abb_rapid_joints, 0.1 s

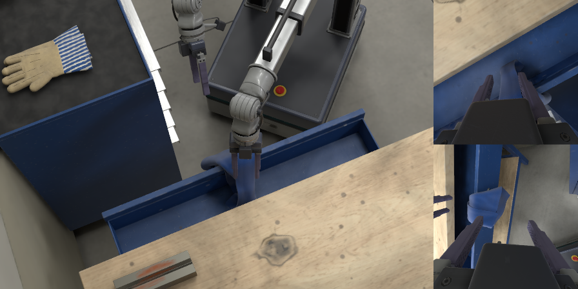R joints -7 8 38 17 -58 47, 614 -44 957, 50 31 -81, -55 -61 -57, 80. L joints -3 136 138 -8 -71 25, 801 165 926, 32 12 -94, 35 -94 0, 44. Torso joints 660. Camera 1436 458 2708, -35 -20 -91, -39 92 -6
T_ROB_R: MoveAbsJ [-6.7,8.5,38.3,17.2,-57.7,46.9], vmax, fine, tool0;
T_ROB_R: g_MoveTo 80.0;
T_ROB_L: MoveAbsJ [-2.9,136.5,138.3,-8.3,-71.5,24.6], vmax, fine, tool0;
T_ROB_L: g_MoveTo 44.5;
Set_torso [660.5];

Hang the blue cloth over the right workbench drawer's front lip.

T_ROB_R: MoveAbsJ [-6.7,8.3,38.1,17.2,-57.6,46.9], vmax, fine, tool0;
T_ROB_L: MoveAbsJ [-3.1,134.0,135.8,-8.9,-70.2,25.0], vmax, fine, tool0;
T_ROB_L: g_MoveTo 51.5;
